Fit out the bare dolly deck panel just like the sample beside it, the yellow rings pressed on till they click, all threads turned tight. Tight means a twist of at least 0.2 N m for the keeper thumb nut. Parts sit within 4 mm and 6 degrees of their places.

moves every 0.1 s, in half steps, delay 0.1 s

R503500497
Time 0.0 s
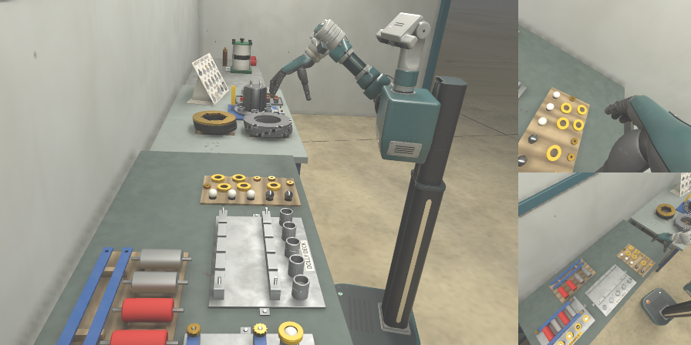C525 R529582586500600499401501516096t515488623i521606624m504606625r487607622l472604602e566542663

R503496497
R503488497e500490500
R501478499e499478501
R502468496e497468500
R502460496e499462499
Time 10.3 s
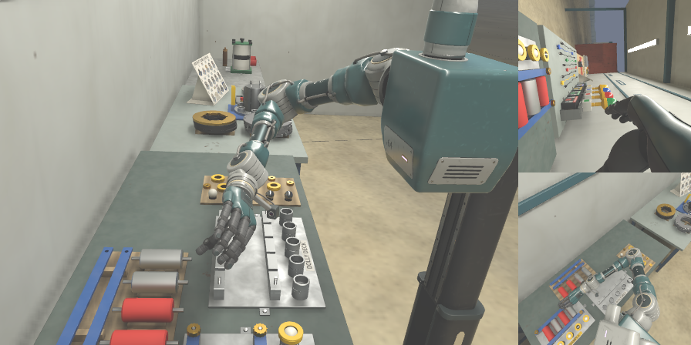C525 R486612406443556440546461420096t515488623i521606624m504606625r487607622l472604602e519571530

hold
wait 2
R504498496
hold
R504498496
hold
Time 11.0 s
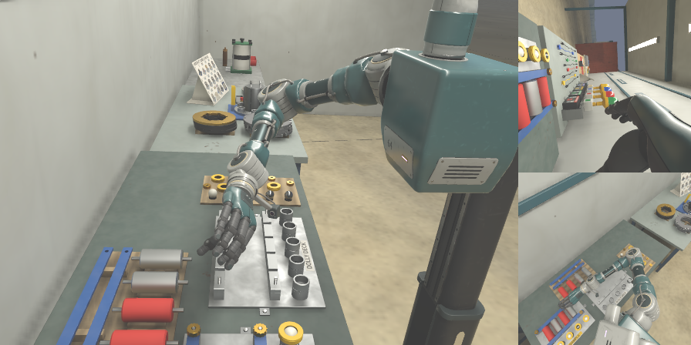C525 R487611405443556440546461420096t515488623i521606624m504606625r487607622l472604602e519571530

hold
R501500499500502500500
R496498496
R482496492500506503500
R459492486500512506500
R436488481501518507500
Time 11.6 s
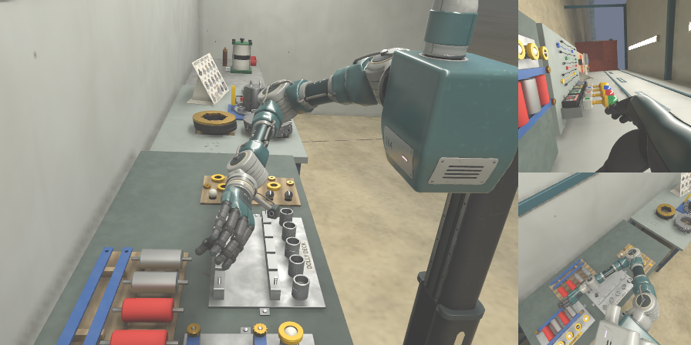C525 R483611405440555442544461419096t515488623i521606624m504606625r487607622l472604602e518573528

R416482478503524509500e490526466
R400478478504530507500e491536459
R392480484504536504500e492544450
R386484489506538500500e492550442
R388490498507540490500e496554435
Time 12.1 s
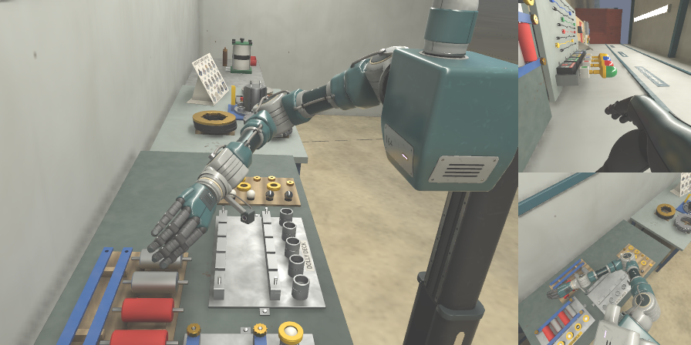C525 R454606401424554464520466408096t515488623i521606624m504606625r487607622l472604602e514582516

R397502507508538482500e499556429
R412518511508532473500e505556424
R434536515507526463500e511556421
R460550513504516455500e517554418
R486564508502506449500e520552416
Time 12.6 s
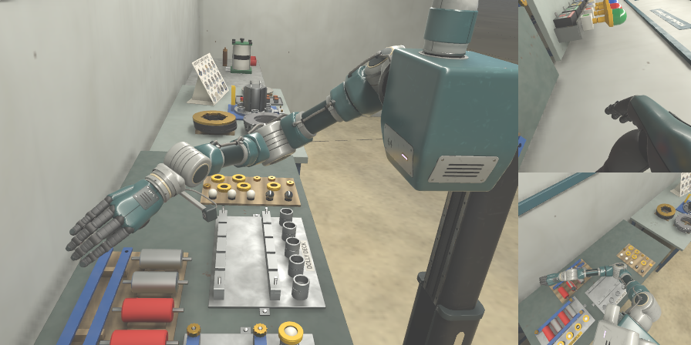C525 R433612405433573486488472405096t515488623i521606624m504606625r487607622l472604602e516596496

R506570503502496446500e518540417
R520566498504486449500e508522421
R531554495504478455500e499508429
R541540489501472460500e495502439
R549528485498470466500e495498447
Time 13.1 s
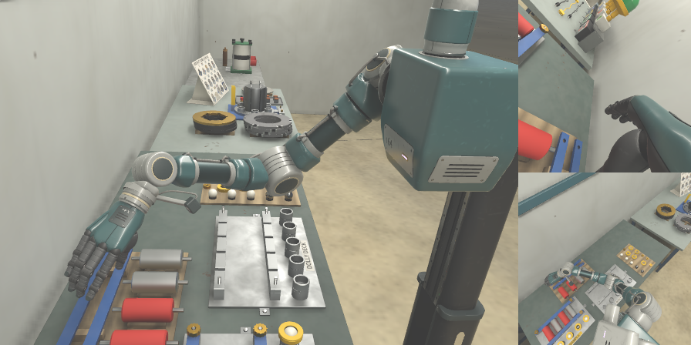C525 R440630405478596483490480402096t515488623i521606624m504606625r487607622l472604602e518602476

R549516482494470473500e496496455
R544510480492474477500e497494462
R536506483492480483500e497494470
R523502489495488489500e498494480
R513500496497494494500
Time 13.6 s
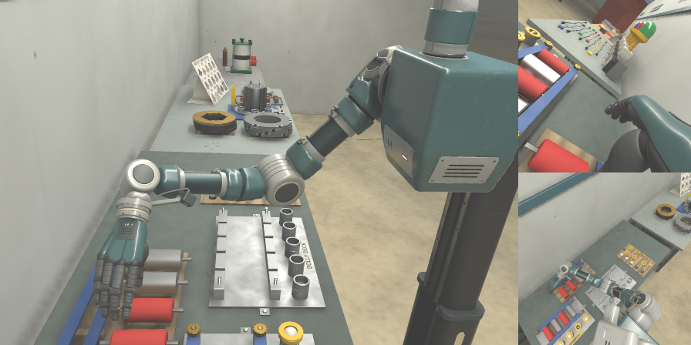C525 R450633401500597475506475403096t515488623i521606624m504606625r487607622l472604602e518602468

hold
R503498497
hold
hold
R503514500t500505501i500495501m500494500r500494500l500496502
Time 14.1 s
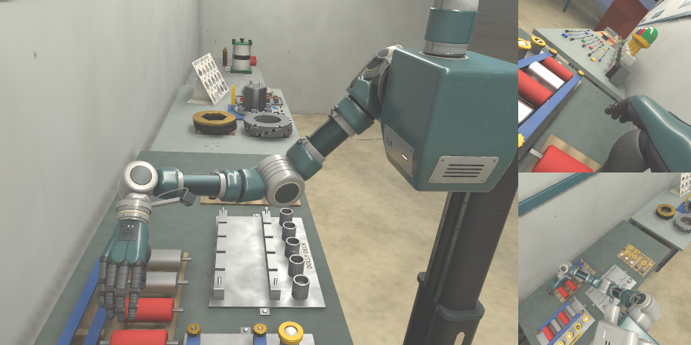C525 R451633400502597474507474404096t515488623i521605624m504606625r487607622l472604602e518602467

R503532503t500511501i500489501m500489500r500489500l500492504
R504556504500502500500t500511501i500488501m500488500r500488500
R503568500501504499500t500513500i500488500m500488500r500488500l500495502
R503560497t500511500i500489500m500488500r500489500l501494503
R503542497501502501500t500516500m500496500r500494500l501493503
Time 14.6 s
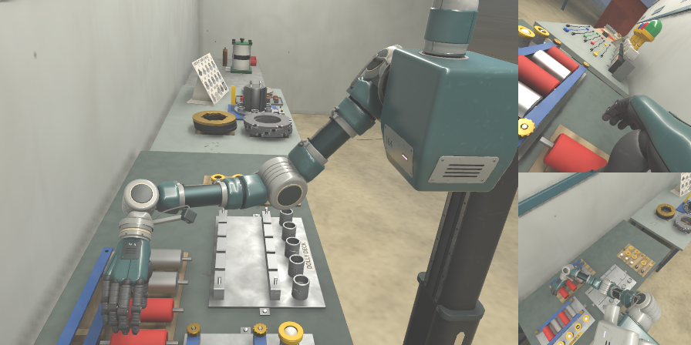C525 R451647401503597474505474403068t515505624i521588626m504589625r488589622l472595607e520603466

R503522500t500502500i500499500m500499500r500499500l500492502
Rt500506500i500497500m500497500r500498500
Rt500497500i500499500m500497500
Ri500499500
R501502499
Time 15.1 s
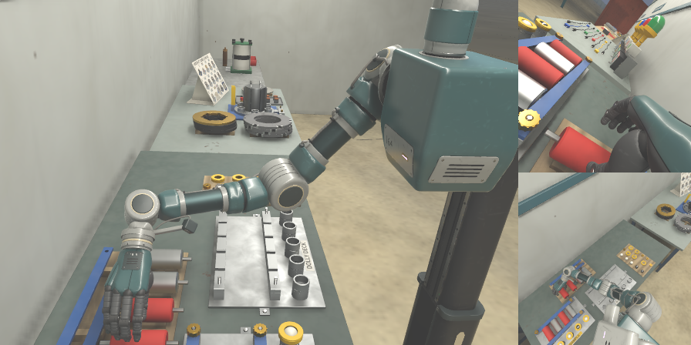C525 R451650401502597475505475403059t515510625i521584626m504585625r488585622l472587609e520604466

R501514499
R503528497
R503540497
R503544497t500502500i500498500m500497500r500497500l500496500e490492501
R504536499t500508500i500492500m500492500r500492500l500494500e489492502
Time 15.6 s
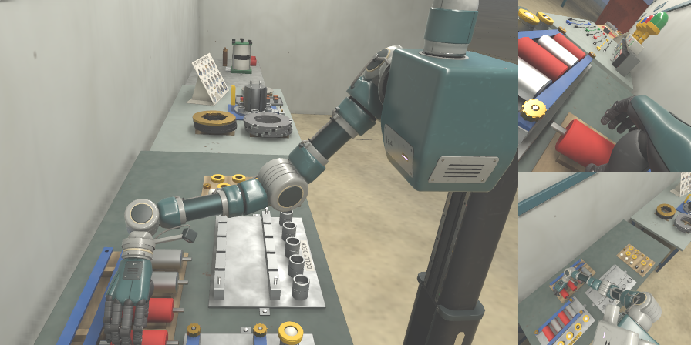C525 R451658401502597475505474403059t515510625i521583626m504584625r488584622l472586609e519603465

R501524501t500502500i500499500m500499500r500494500e492492500
R501510499t501512498i500494499m500497499r500495500l500495500e496494496
Rt500503500i500496500m500496500r500497500l500495500e497496497
Rt500499500i500495500r500496500
Ri500501500m500496500r500499500
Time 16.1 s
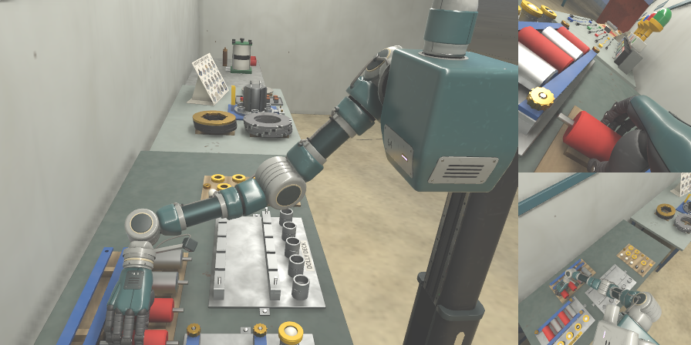C525 R451661401502597475505475403047t515515624i521577626m504577625r488577622l472577609e519602466

Rt500509499i500497499m500499499r500499500l500498500
Rt501523496i500491498m500497499r500498500
Rt502533492i500484497m500494498r500496499
Rt503532492i499484497m500492498r500495499
R503486497i499482496m500491498l501498500
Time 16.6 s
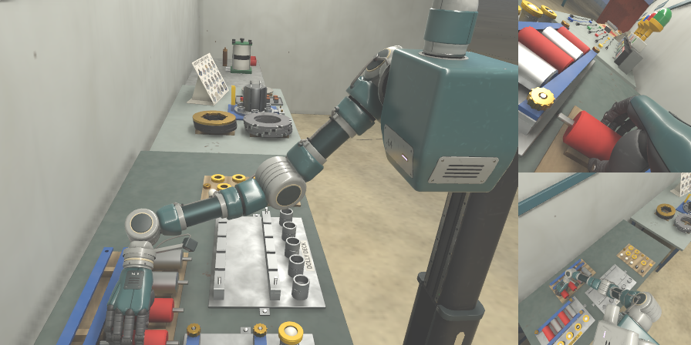C525 R451661401502597475505475403044t515518624i521576625m504577625r487577622l472575609e519602466

R503466497t503531491
R511440509500502500500i500482497
R526420528t501531491
R544424549e532526569
R559444568t500529492i500483496e534518600
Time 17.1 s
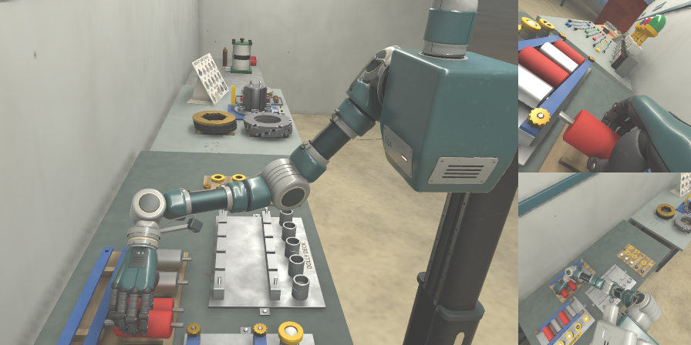C525 R457645409501597475504475403044t517518624i521577625m504577625r487576622l473573609e524607475

R568468579t499526494i500485498m500493499e540514613
R574482582499498499500t499523495i500487498m500494499r501497499e552516599
R575492580t499520496i500488498e561516583
R574496579t499518496i500490498m501495499r500498500
R572498580t499516497i500491498m501496499
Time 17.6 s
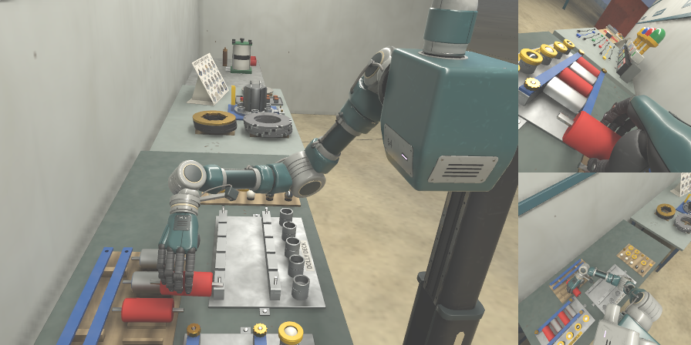C525 R477642430501597475505475403045t515517624i521576625m504577625r488577622l473573609e540612501

R572500583t499518496i500490498
R572502583500498500500t500525494i499487497m500494498r500496499
R572506583t501531492i499484497m500492498
R572514580t502532491i499483497r501495499
R570526577t502533491i500482497m500491498l500499500
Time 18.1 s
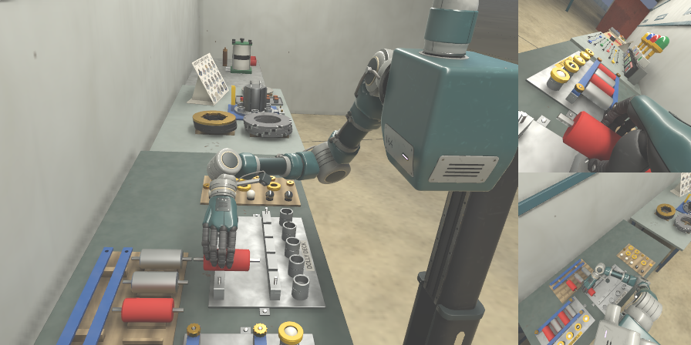C525 R494643451501597475506475403044t515517624i521576625m504577625r487577621l473573609e560609521

R555534558
R533540535t502532491r500496500
R514532512t502528493i499485497m500493499r500497500
R504514502t501524495i499488498m500494499
Rt501521496i500489498m500495499
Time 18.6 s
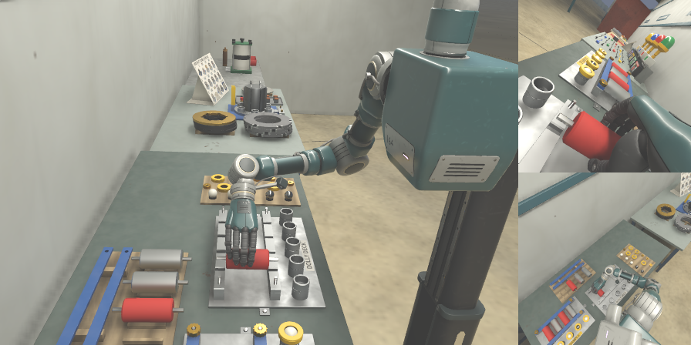C525 R502651459502597475506475403044t515517624i521576626m504576625r488576622l473573609e570607526

Rt500518497i500490499
Rt500516497i500491498m500496499r500498500
R500502497501498499500t500516497i500492498
R497508494502494496500t501518497i500491498
R496512493500494494500t501524495i500488498m500494499r500497499
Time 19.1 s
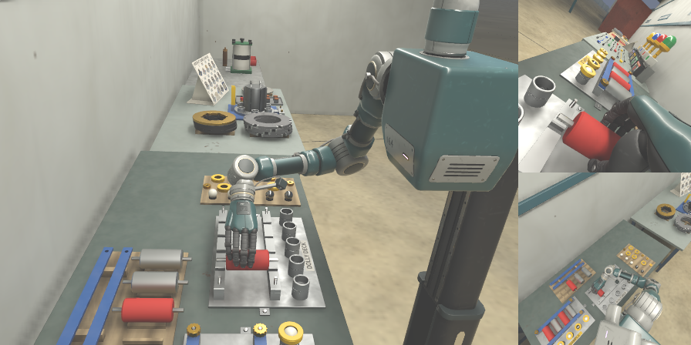C525 R502652459504597475507475403045t515516624i521576625m504577625r487577622l473572609e568607525

R499516496t502531492i500484497m501492498r500496499
R503520497t502532491i499483497m501491498
R501520499
R501520499t501530492i499484497m500492498
R501518499t501527493i500484497
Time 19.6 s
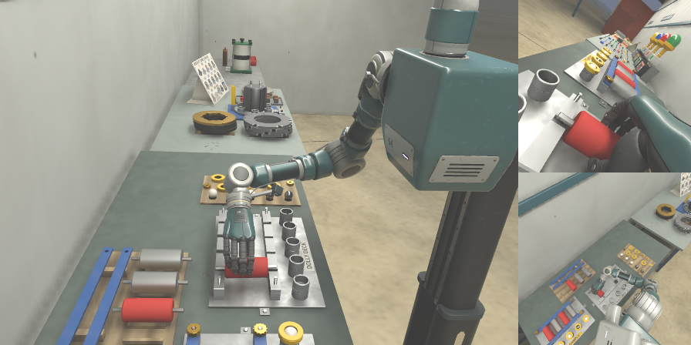C525 R502658459506597475508475404044t515518624i521576626m504576625r487576622l473572609e567609523

R501514499t500524494i500486497m500493498
Rt500521496i500488498m500494499r500498500l500499500
Rt500519496i500489498m500495499
Rt499518496i500490498
Rt499518497
R503500497t499509499i500495499m500498499r500499500
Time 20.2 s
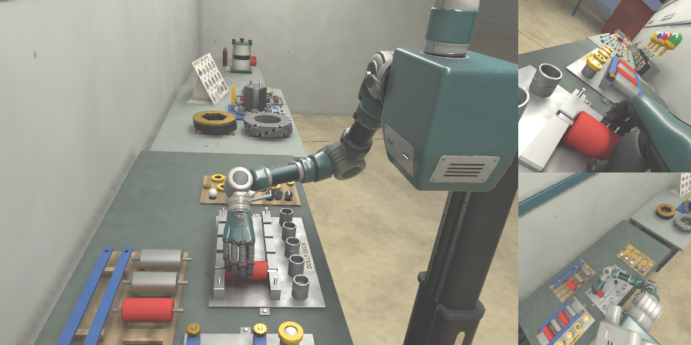C525 R502660459505597475508475404045t516517624i521576625m504576625r487576622l473572609e567609522

Rt500500501i500500501m500499500r500499500
Rt500499500i500501500m500501500r500501500l500501500
R501500499t500499500i500502500m500502500r500502500l500502500
Rt500499499i500502499m500503500r500503500l500504500
Rt500498500i500503500m500503500r500504500l500504500
Rt500496500i500504500m500503500r500504500l500509500
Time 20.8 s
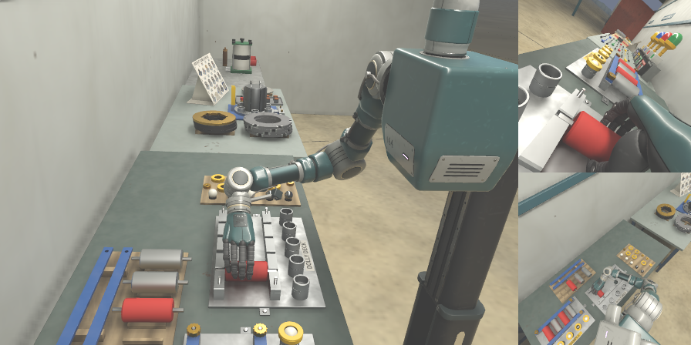C525 R502660459506597475508475404050t516514624i521579625m504579625r487579622l473575609e567609522

Rt500498500i500502500l500508500
hold
Rl500502500
R501498499t499501500
R501496499
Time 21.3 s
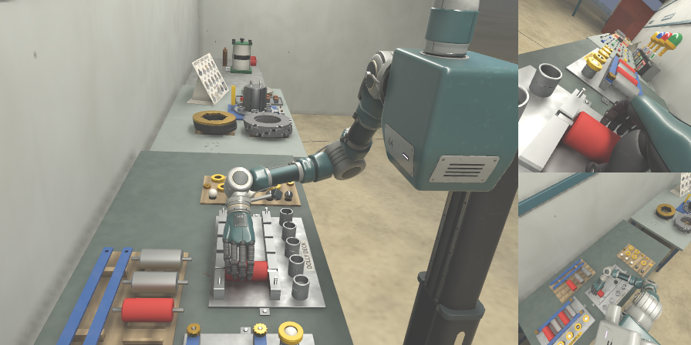C525 R502660459506597475508475404055t516511624i521581625m504581625r487582622l473584609e567609522

R501486499
R503470497
R490450495t500497500i500503500m500503500r500503500l500503500
R468430489
R440432483
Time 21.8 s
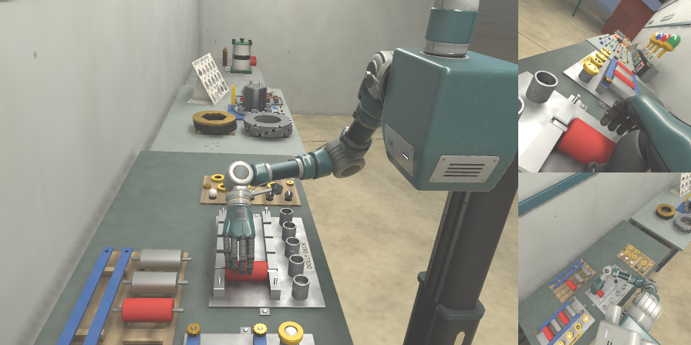C525 R500652459505597475508475404057t515511624i521582625m504583625r487583622l473586609e564607524

R417452476500502503500
R403474473
R399488471
R399496471501502501500
R400500473500504503500
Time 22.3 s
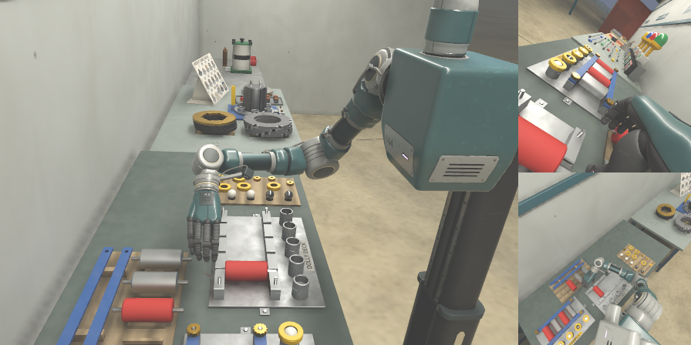C525 R473643452504597475507475403059t515509624i521584625m504584625r487585622l473587609e541607513

R400504473
R403510473501502504500
R421518478
R454528486
R480526494
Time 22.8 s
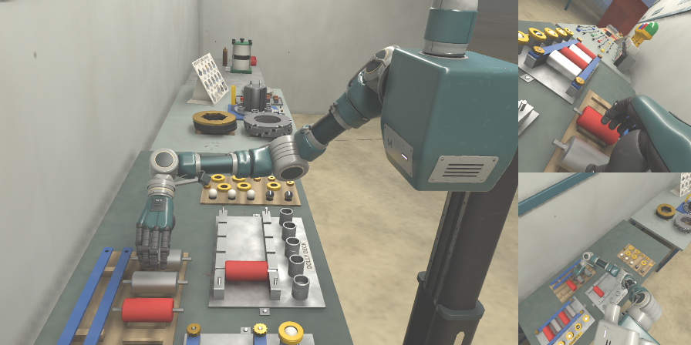C525 R450648446503597475506475403059t515509624i521584625m504584625r487585622l473587609e522601499

R496512498
R501502499
hold
hold
R501514499
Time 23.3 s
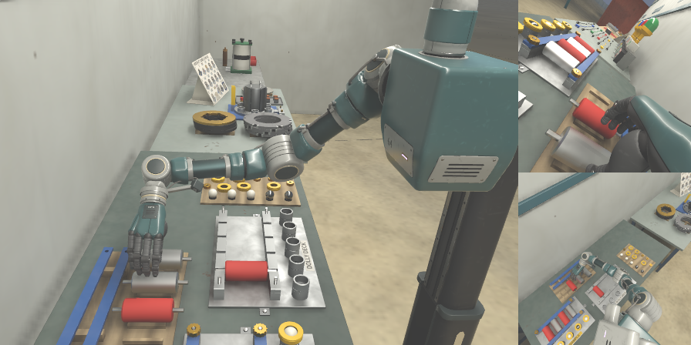C525 R449649446502597475506475403059t515509624i521584625m504584625r487585622l473587609e521601498

R501532499500502500500
R503542497
R503544497t500503500i500497500m500497500r500497500l500497500
R502534496t500506500i500495500m500492500r500492500l500494500
R501522499i500495500m500495500r500495500
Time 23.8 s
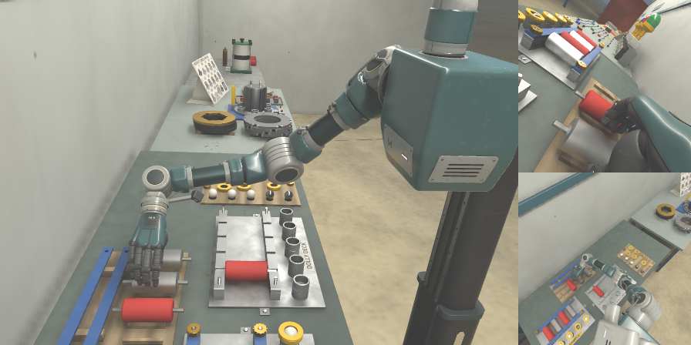C525 R449659446502597475505475403057t515511624i521582625m504582625r487583622l473585609e521601494

R501510499t500505500i500495500m500495500r500495500l500495500
Rt500504500i500495500m500496500r500496500l500495500
Rt500504500i500495500m500499500
Rt501510498m500498499r500499500l500496500
Rt502523495i500490498m500495498r501497499
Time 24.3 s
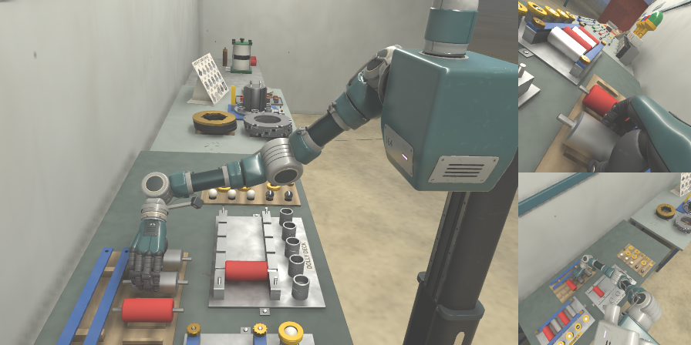C525 R449661446502597475505475403046t515516624i521577626m504577625r487577622l473575609e520601494

Rt503532492i499485497m500492498r501496499
R503494497m500491498
R503478497t502531492i499482497m500489498l500498500
R506456500
R520430509i500482496
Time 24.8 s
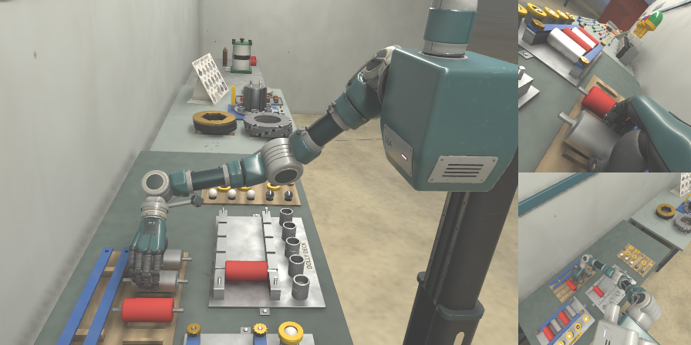C525 R449655446502597475505475403044t516517624i520576626m503576625r488576621l473573609e521602496

R539418521t501529493i500484497m501491498
R561430536t501525494i500487497m501492498r500497500
R579454546t500522496i500489498m501494499r500498500
R588474549t500518496i500491498
R592486551t499517497m500495499
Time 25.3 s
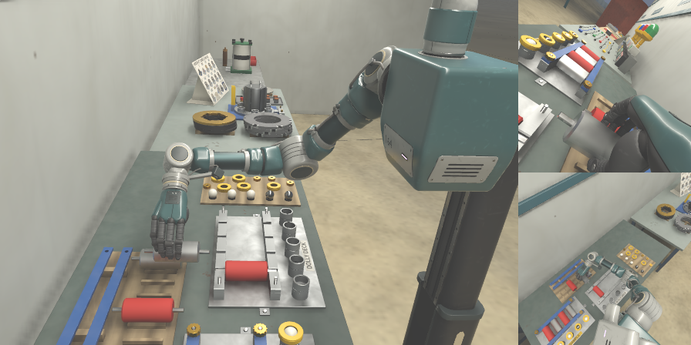C525 R468642457501597476505476403044t516517624i521576625m504576626r488576622l473573609e537605513

R593494550t499516497i500492499
R592498551500498500500t500520496i500490498m500494498
R592502551t501526494i500487498m500492498r500497499
R590508552t501527493i500486497
R588520549t501529493i499485497
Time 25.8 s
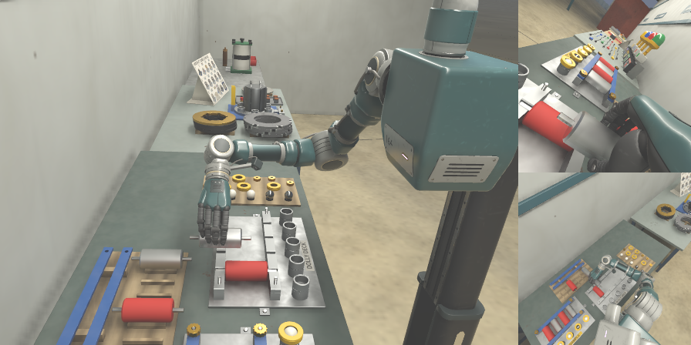C525 R492643472501597476506476403044t515517624i521576625m504576625r488576621l473573609e561603528

R578532545t501528493r500497500
R551538528t501527493i500486497m501492498
R525538512t501526494
R508524500
Rt500525494i499487498
